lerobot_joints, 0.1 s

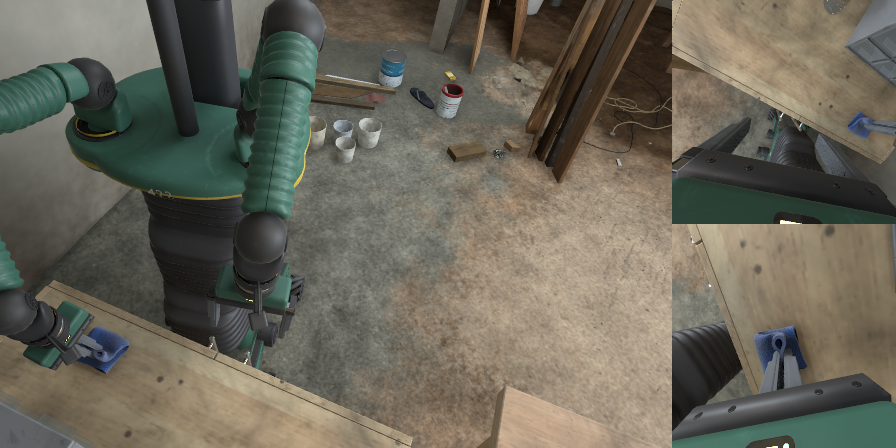R joints 13 68 46 79 -41 63 -37, 510 -53 890, -22 5 -97, 94 -24 -22, 5. L joints 43 26 33 105 -7 54 -3, 467 282 1063, 1 -14 -99, 9 -99 14, 110. Torso joints 711. Base. Camera 824 449 1807, -64 -6 -77, -18 98 7
{"right_j1.pos": 12.8, "right_j2.pos": 68.0, "right_j3.pos": 45.6, "right_j4.pos": 79.0, "right_j5.pos": -41.1, "right_j6.pos": 62.7, "right_j7.pos": -36.6, "right_grip.pos": 4, "left_j1.pos": 43.3, "left_j2.pos": 25.8, "left_j3.pos": 33.3, "left_j4.pos": 105.2, "left_j5.pos": -7.5, "left_j6.pos": 54.0, "left_j7.pos": -3.0, "left_grip.pos": 100, "t1.pos": 711.0, "forward.pos": 0.0, "left.pos": 0.0, "turn_left.pos": 0.0}

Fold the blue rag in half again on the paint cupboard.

{"right_j1.pos": 13.2, "right_j2.pos": 68.9, "right_j3.pos": 46.6, "right_j4.pos": 78.4, "right_j5.pos": -41.6, "right_j6.pos": 63.1, "right_j7.pos": -36.7, "right_grip.pos": 22, "left_j1.pos": 43.3, "left_j2.pos": 25.7, "left_j3.pos": 33.3, "left_j4.pos": 105.2, "left_j5.pos": -7.4, "left_j6.pos": 54.2, "left_j7.pos": -3.0, "left_grip.pos": 100, "t1.pos": 710.1, "forward.pos": 0.0, "left.pos": 0.0, "turn_left.pos": 0.0}
